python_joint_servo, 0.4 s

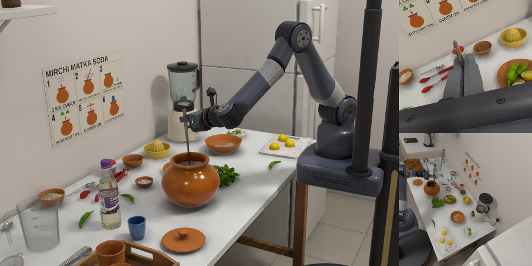R joints -60 43 83 -86 70 124, 512 356 302, 93 -27 -25, -28 -96 0, 2. Torso joints 543. Base. Camera -329 1737 817, 46 -82 -33, -87 -48 -3
arm.servo_j([-1.039, 0.758, 1.448, -1.505, 1.223, 2.166])
arm.gripper.move(0.002)
torso.move(0.543)
base.move(0.000, 0.000, 0.000)

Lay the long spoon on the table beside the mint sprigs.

arm.servo_j([-1.084, 0.849, 1.273, -1.455, 1.267, 2.081])
arm.gripper.move(0.000)
